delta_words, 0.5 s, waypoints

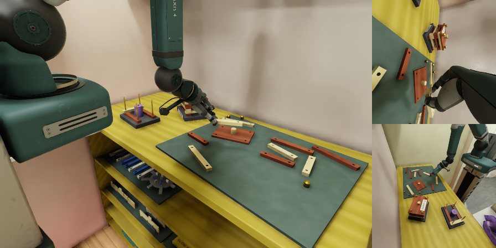R 93 302 690, 66 74 -9, 15 -1 99, 6, tips 15 33 124, 15 63 125, 7 45 62. Base. Camera 424, 0 42 91, 100 1 0

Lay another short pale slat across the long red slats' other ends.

R left 149 up 50 away 108 ccw 24 tipright 2 close 6t501507498i501493498m500500501 B500500500
